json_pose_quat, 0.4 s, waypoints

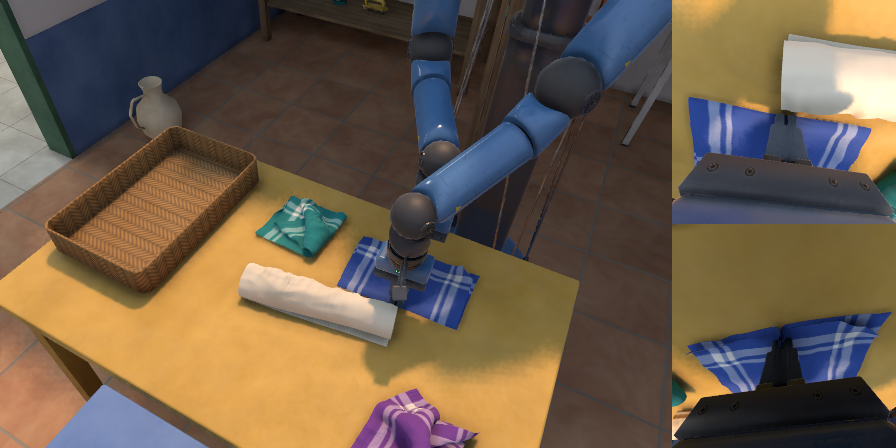R 439 -60 17, 25 2 -97, -9 100 0, 3. L 543 -54 13, 1 0 -100, 9 -100 0, 3. Base. Camera 1102 100 810, -61 -32 -72, -48 88 2
{"right": {"position": [0.439, -0.060, 0.017], "rotation": [0.124, -0.044, 0.991, 0.006], "gripper": 0.003}, "left": {"position": [0.543, -0.054, 0.013], "rotation": [0.001, 0.999, 0.044, 0.004], "gripper": 0.003}, "base": [0.000, 0.000, 0.000]}

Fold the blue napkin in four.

{"right": {"position": [0.439, -0.062, 0.030], "rotation": [0.121, -0.038, 0.992, 0.007], "gripper": 0.000}, "left": {"position": [0.542, -0.054, 0.029], "rotation": [0.000, 0.999, 0.039, -0.002], "gripper": 0.000}}
